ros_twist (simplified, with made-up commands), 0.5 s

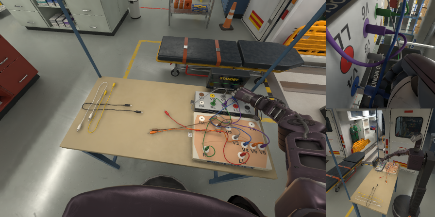R 648 -336 919, 83 -7 -56, 17 97 14, 3, tips 13 27 90, 15 47 93, 6 38 52, -9 36 47, -18 35 43. Base. Head 8 57. Camera 121 7 1495, 54 8 -84, 14 -99 0

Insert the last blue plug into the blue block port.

twist: {linear: {x: 0.000, y: 0.000, z: -0.011}, angular: {x: 0.00, y: 0.00, z: 0.00}}
gripper: {position: 0.000}
thumb: {thumb_x: 0.000, thumb_y: 0.003, thumb_z: -0.001}
index: {index_x: 0.001, index_y: -0.004, index_z: -0.002}
middle: {middle_x: 0.000, middle_y: 0.000, middle_z: 0.000}
ring: {ring_x: 0.000, ring_y: 0.000, ring_z: 0.000}
little: {little_x: 0.000, little_y: 0.000, little_z: 0.000}
cmd_vel: {linear: {x: 0.000, y: 0.000}, angular: {z: 0.000}}
head: {pan: 0.00, tilt: 0.00}
